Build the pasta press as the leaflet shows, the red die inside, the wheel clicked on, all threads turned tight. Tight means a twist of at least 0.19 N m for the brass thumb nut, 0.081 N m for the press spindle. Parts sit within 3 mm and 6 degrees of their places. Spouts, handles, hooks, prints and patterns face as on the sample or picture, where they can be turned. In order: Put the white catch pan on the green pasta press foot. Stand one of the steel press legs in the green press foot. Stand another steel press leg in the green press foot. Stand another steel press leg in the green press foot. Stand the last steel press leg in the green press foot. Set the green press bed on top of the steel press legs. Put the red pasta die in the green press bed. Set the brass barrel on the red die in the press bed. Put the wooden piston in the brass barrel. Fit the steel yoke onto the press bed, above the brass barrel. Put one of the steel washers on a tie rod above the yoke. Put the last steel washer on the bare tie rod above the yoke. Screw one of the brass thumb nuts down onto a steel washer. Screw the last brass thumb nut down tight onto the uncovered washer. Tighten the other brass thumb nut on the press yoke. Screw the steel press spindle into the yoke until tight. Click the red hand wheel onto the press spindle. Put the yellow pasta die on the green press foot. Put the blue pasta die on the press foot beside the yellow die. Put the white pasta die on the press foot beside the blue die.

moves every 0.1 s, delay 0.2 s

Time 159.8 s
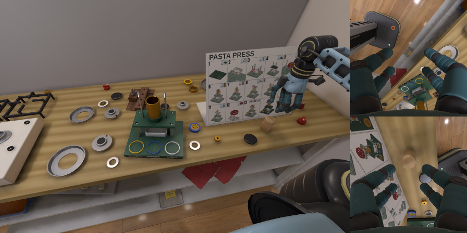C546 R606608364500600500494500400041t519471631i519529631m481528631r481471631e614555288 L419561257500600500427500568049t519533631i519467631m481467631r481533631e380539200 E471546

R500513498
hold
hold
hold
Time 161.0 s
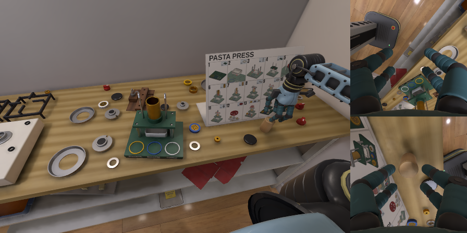C546 R606615364500600500494500400041t519471631i519529631m481528631r481471631e615555288 L419561257500600500427500568049t519533631i519467631m481467631r481533631e380539200 E471546

R503515499500501500500
R503520498
R502519498
R500515499
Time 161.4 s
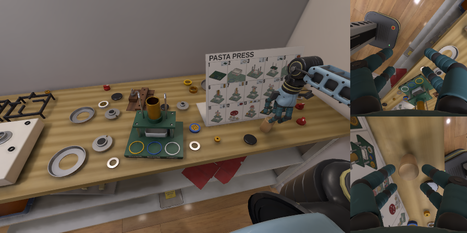C546 R606619364500600500493500400041t519471631i519529631m481528631r481471631e614555288 L419561257500600500427500568049t519533631i519467631m481467631r481533631e380539200 E471546

R500511499
hold
hold
hold
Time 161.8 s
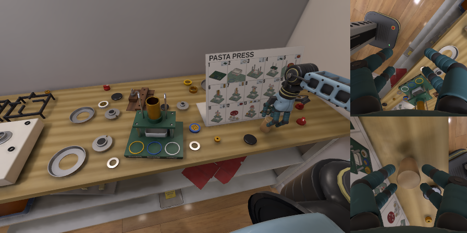C546 R607624364500600500493500400041t519471631i519529631m481528631r481471631e614555289 L419561257500600500426500568049t519533631i519467631m481467631r481533631e380539200 E471546

Rt500506500i500495500m500494500r500506500
Rt500503499m500495499r500505499
Rt500513496i500480494m500479494r500520494
Rt500504500i500496500m500496500r500504500
Ri500498501m500503501r500497501
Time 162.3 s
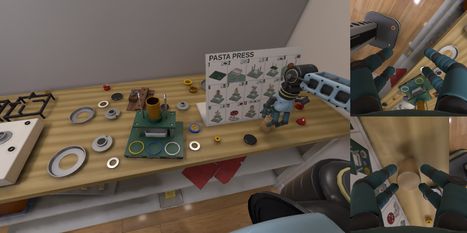C546 R607624364500600500493500400032t519475630i519524631m481524630r481476630e614555289 L419561257500600500426500568049t519533631i519467631m481467631r481533631e380539200 E471546

Rt500507498i500487496m500487496r500514496
Rt500519492i500470485m500469485r500531485
Rt500519491i500470484m500469484r500532484
Rt499517493m500472486r500530485
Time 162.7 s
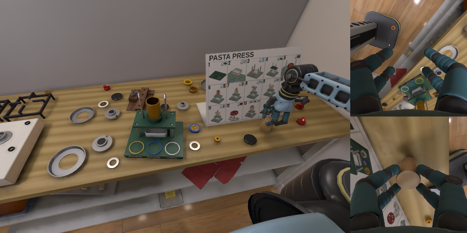C546 R607624364500600500493500400021t519480630i519518630m481518630r481480630e614555289 L419561257500600500427500568049t519533631i519467631m481467631r481533631e380539200 E471546

Ri500473486m500473486
hold
hold
R499497499 L499498499
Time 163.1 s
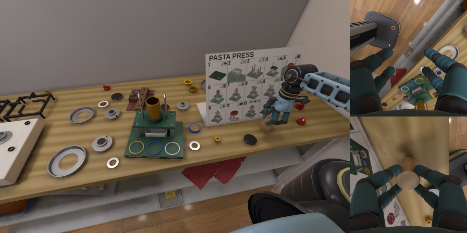C546 R607624364500600500493500400018t519482629i519517629m481517629r481481630e614555289 L419561257500600500427500568049t519533631i519467631m481467631r481533631e380539200 E471546

R499492499e500495500 L499493499e500492499
R499485499e500487500 L500485499e500484499
R500476498e500478500 L500477498e500477500
R500469498e500473500 L500470498e500473501
R500466498t499519492i500469483m500469483r500533482e500473500 L499468498e500472502
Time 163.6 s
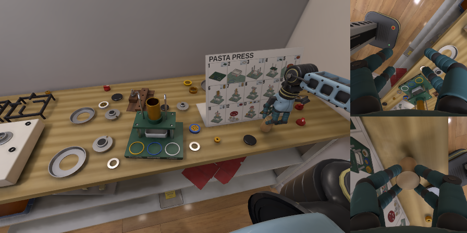C546 R607624364500600500493500400018t519482629i519517629m481517629r481481630e614555288 L419561258500600500426500568049t519533631i519467631m481467631r481533631e380538200 E471546

R499467499t499520491i500467481m500467481r500535480e500473500 L499469498e500471501
R499471499t499523489i500464477m500464477r500539476e500473501 L500472498e500472500
R499472499t499524488i500462475m500463476r500540474e500472501 L500473498e500472500
R500472498e500472500 L500473498e500473500
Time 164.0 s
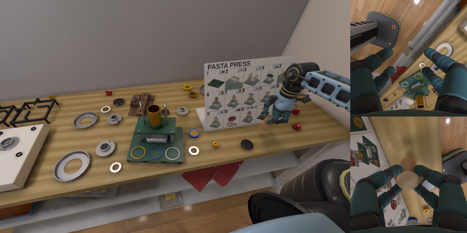C546 R607622364500600500493500400018t519482629i519517629m481516629r481481630e614554288 L419559257500600500426500568049t519533631i519467631m481467631r481533631e380537201 E471546

R500472498t499523489i500463476r500539476e500473500 L499473498e500473500
R500472498t499522489m500464477r500538476e500473500 L499473498e500473500
R500473499e500473501 L499474498e500473500
R500476499i500464477m500465478r500538477e499472502 L500477499e500474499
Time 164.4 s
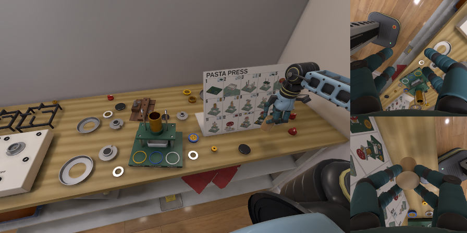C546 R607622364500600500493500400017t519483629i519516629m481516629r481481630e614554288 L419559257500600500427500568049t519533631i519467631m481467631r481533631e380537200 E471546

R499483499e499478502 L500484499e500480498
hold
hold
hold
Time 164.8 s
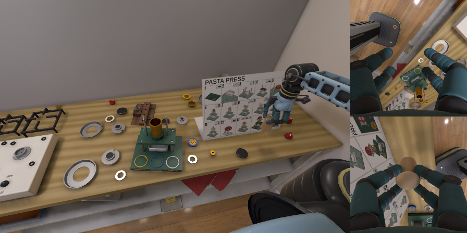C546 R607623364500600500493500400017t520483628i519516629m481516629r481481630e614555288 L419561257500600500427500568049t519533631i519467631m481467631r481533631e380538200 E471546

R486491498
R471484497
R455476496
R447472496
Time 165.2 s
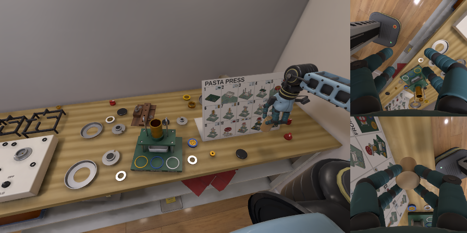C546 R604622364500600500493500400017t520483628i519516629m481516629r481481630e614555288 L419561258500600500427500568049t519533631i519467631m481467631r481533631e380538200 E471546

R442470495500499500500
R441469495
R440469495
R440469496
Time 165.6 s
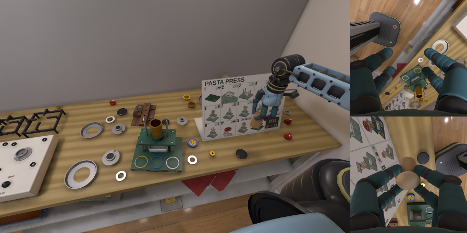C546 R586613363500600501494501400017t520483628i519516629m481516629r481481630e613554291 L419561258500600500426500568049t519533631i519467631m481467631r481533631e380538200 E471546

R440469496
R441469495
R440469495e478493530
R441470495e474491531
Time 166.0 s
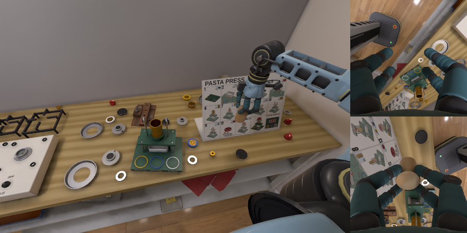C546 R566603362500600501494501400017t520483628i519516629m481516629r481481630e608553300 L419561257500600500426500568049t519533631i519467631m481467631r481533631e380538200 E471546

R441470495e472489531
R441470495500499501500e469488531
R441469495e466486530
R441469496
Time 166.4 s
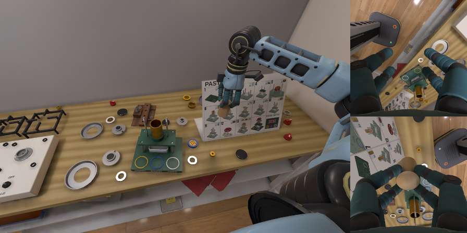C546 R545593361500600500494500400017t520483628i519516629m481516629r481481630e599550311 L419561257500600500426500568049t519533631i519467631m481467631r481533631e380539200 E471546

R441469496
R441470495
R441470495
R441470495
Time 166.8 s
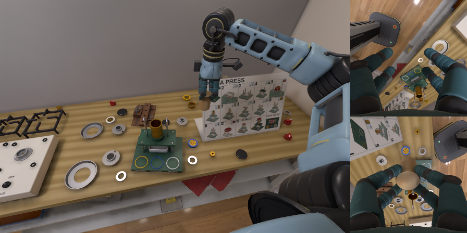C546 R525583360500600500495500400017t520483628i519516629m481516629r481481630e585545321 L419561257500600500426500568049t519533631i519467631m481467631r481533631e380538200 E471546

R441470495
R441470495500499500500t499521490i501464477m501466479r501538477
R442474495e443476506
R444479495e447475500
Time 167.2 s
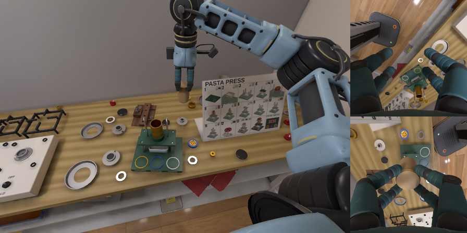C546 R504573359500600500495500400017t520483628i519516629m481516629r481481630e567539327 L419561257500600500426500568049t519533631i519467631m481467631r481533631e380538199 E471546

R454492496501500501500e458483498
R466504497
R482509498
hold
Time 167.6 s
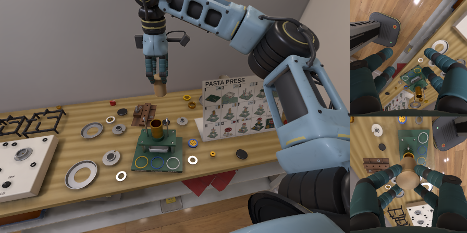C546 R486567358501600500496500400017t520483628i519516629m481516629r481481630e552533327 L419561257500600500426500568049t519533631i519467631m481467631r481533631e381538200 E471546

R500502500
hold
hold
hold
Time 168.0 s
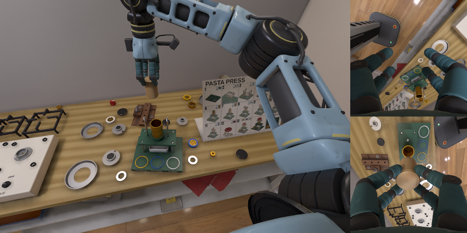C546 R482569358500600500496500400017t520483628i519516629m481516629r481481630e550533327 L419561257500600500427500568049t519533631i519467631m481467631r481533631e381538199 E471546

hold
R502500499
R503500499
Ri501464477m501466479r501538477
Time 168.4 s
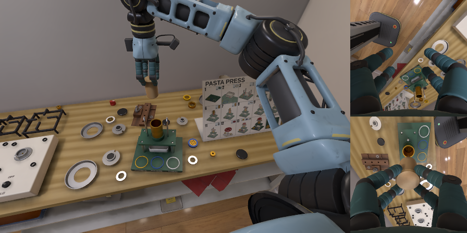C546 R482569358500600500496500400017t520483628i519516629m481516629r481481630e550533327 L419561257500600500426500568049t519533631i519467631m481467631r481533631e381538200 E471546

Ri501464477m501466479r501538477
Ri501464476m501466479r501538476
Ri501464476m501466479r501538476
Ri501464476m501466479r501538476
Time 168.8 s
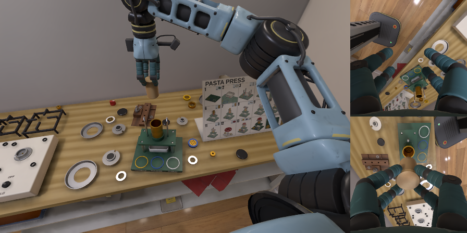C546 R483569358500600500496500400017t520483628i519516629m481516629r481481630e551533327 L419561257500600500426500568049t519533631i519467631m481467631r481533631e381538200 E471546

R501501499i501464476m501466479r501538476 L501501499
R501506499i501464476m501465479r501538476e498506500 L501506499e499508501
R502514499i501464476m501465479r501538476e498515500 L501514499e499516502
R501522499i501464476m501465479r501538476e498523500 L501523499e500524501
R501529500i501464476m501466479r501538476e499529500 L501530499e500528500
R501533499i501464476m501466479r501538476e499531501 L501534499e500531499
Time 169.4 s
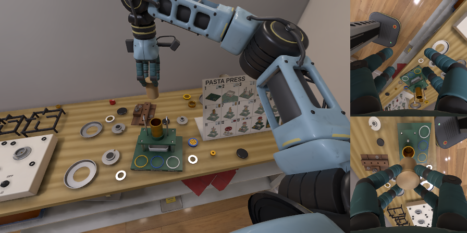C546 R483569358500600500496500400017t520483629i519516629m481516629r481481630e551534327 L419561257500600500426500568049t519533631i519467631m481467631r481533631e380539200 E471546

R501533499i501464476m501466479r501538476e500531501 L501533499e499531500
R501529499i501464476m501466479r501538476e499528501 L501529499e499528501
R501524499i501464476m501466479r501538476e499524500 L501523499e500524501
R501522499i501464476m502466479r501538476e498524500 L501522499e500523501
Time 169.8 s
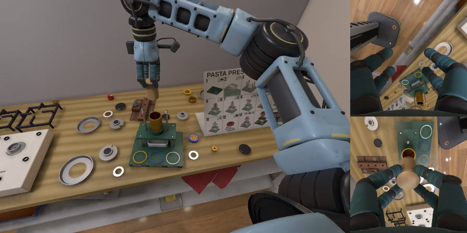C546 R483571358500600500496500400017t520483628i519516629m481516629r481481630e551534328 L419563257500600500427500568049t519533631i519467631m481467631r481533631e380540199 E471546

R502522499i501464476m502466479r501538476e498524500 L501523499e500524501
R501523499i501464476m502466479r502538476e498525500 L501523499e500524501
R501523499i502464476m502466479r502538476e498525500 L501523499e500524501
R501522499i502464476m502466479r502538476e498524500 L501521499e500524502
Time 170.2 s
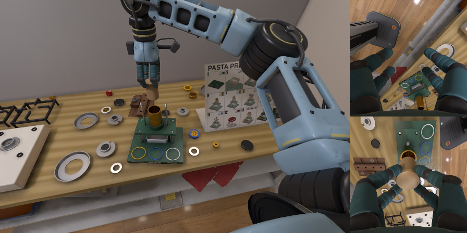C546 R483571358500600500496500400017t520483628i519516629m481516629r481481630e551534328 L419563257500600500427500568049t519533631i519467631m481467631r481533631e380540199 E471546

R501517499t498521490i502464476m502466479r502538476e497521499 L501517499e500522503
Ri502464476m502466479r502538476
Ri502464476m502466479r502538476
Rt499522490i502464476m502465479r502538476
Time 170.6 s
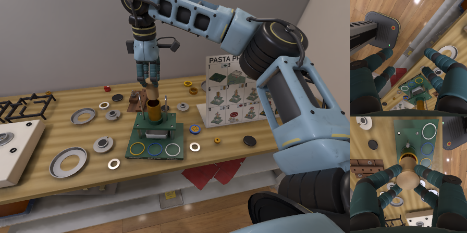C546 R483569358500600500496500400017t519482629i519516629m481516629r481481630e551534327 L419561257500600500426500568049t519533631i519467631m481467631r481533631e380539200 E471546

Ri502464476m502465479r502538476
Ri502464476m502465479r502538476
Ri502464476m502465479r502538476
R501501499i502464476m502465479r502538476
R501508499i502464476m502465479r502538476
R501515498t499521490i502464476m502465479r502538476
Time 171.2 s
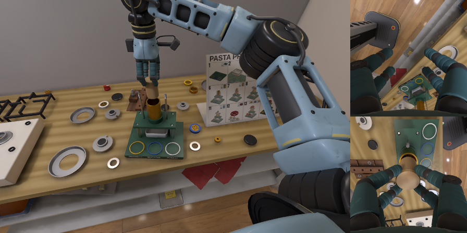C546 R483569358500600500496500400017t519483629i519516629m481516629r481481630e551533327 L419561257500600500426500568049t519533631i519467631m481467631r481533631e380539200 E471546

R501516499i502464476m502465479r502538476
R501512499i502464476m502465479r502538476
R501508499i502464476m502465479r502538476
R501506499500500501500i502464476m502465479r502538476
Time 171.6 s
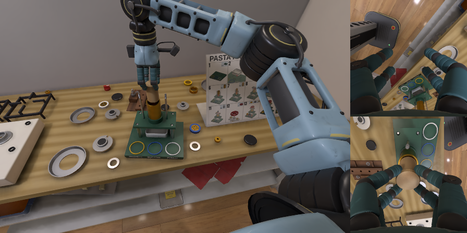C546 R483574358500600500496500400017t519483629i519516629m481516629r481481630e552536328 L419561257500600500426500568049t519533631i519467631m481467631r481533631e380539200 E471546

R501504499i502464476m502465479r502538476
Ri502464476m502465479r502538476
Ri502464476m502465479r502538476
Ri502464476m502465479r502538476
